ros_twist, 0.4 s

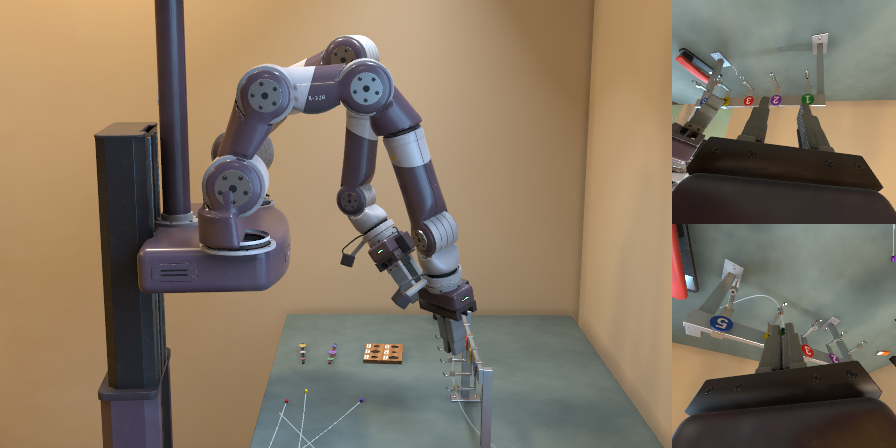R 443 -174 997, 21 16 -96, -57 82 2, 6. L 407 13 1043, 53 -29 -80, 48 88 1, 40. Camera 125 -1764 1556, 6 98 -21, 100 -7 0

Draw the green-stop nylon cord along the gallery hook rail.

right_twist: {linear: {x: -0.001, y: 0.000, z: -0.021}, angular: {x: 0.00, y: 0.00, z: 0.00}}
right_gripper: {position: 0.000}
left_twist: {linear: {x: 0.000, y: 0.000, z: 0.000}, angular: {x: 0.00, y: 0.00, z: 0.00}}
left_gripper: {position: 0.040}
